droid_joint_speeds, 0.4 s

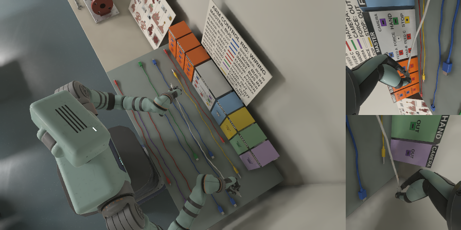R joints 8 35 -18 114 10 -89 26, 460 -376 941, 19 -74 -64, 97 24 1, 2, tips 13 29 105, 14 49 106, 5 38 53. L joints 15 16 -31 111 0 -108 35, 453 226 941, 18 74 -65, -97 22 -1, 2, tips 13 -29 104, 14 -49 105, 5 -38 53. Torso joints 344. Base. Camera 195 -235 2058, 16 28 -95, 88 -48 1

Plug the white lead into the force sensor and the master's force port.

[-0.07, 0.12, 0.02, 0.19, 0.13, 0.06, -0.12, 1.00, 0.000, 0.000, 0.000, 0.000, 0.000, 0.000, 0.000, 0.000, 0.000, -0.04, 0.10, -0.03, 0.24, 0.15, -0.03, -0.12, 1.00, 0.000, 0.000, 0.000, 0.000, 0.000, 0.000, 0.000, 0.000, 0.000, 0.001, 0.000, 0.000, 0.000]
